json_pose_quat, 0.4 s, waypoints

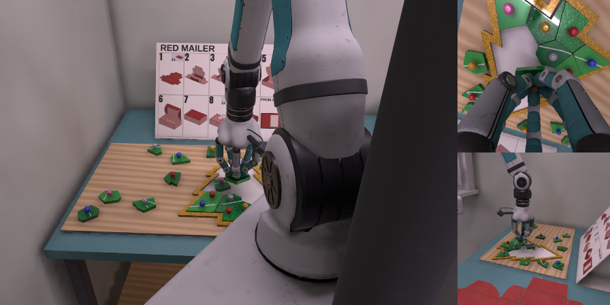R 370 -267 864, 1 0 -100, 98 20 1, 10, tips 0 -11 147, 12 -4 146, 8 11 147, -8 11 147, -12 -3 147. Base. Camera -73 354 1412, 51 -67 -55, -80 -61 0
{"arm": {"position": [0.370, -0.267, 0.864], "rotation": [0.003, 0.633, 0.774, 0.005], "gripper": 0.010, "thumb": [0.000, -0.011, 0.147], "index": [0.012, -0.004, 0.146], "middle": [0.008, 0.011, 0.147], "ring": [-0.008, 0.011, 0.147], "little": [-0.012, -0.003, 0.147]}, "base": [0.000, 0.000, 0.000]}

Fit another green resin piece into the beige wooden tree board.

{"arm": {"position": [0.321, -0.271, 0.837], "rotation": [0.002, 0.602, 0.799, -0.001], "gripper": 0.000, "thumb": [0.000, -0.005, 0.144], "index": [0.008, -0.002, 0.144], "middle": [0.002, 0.005, 0.143], "ring": [-0.003, 0.005, 0.144], "little": [-0.005, -0.002, 0.144]}}
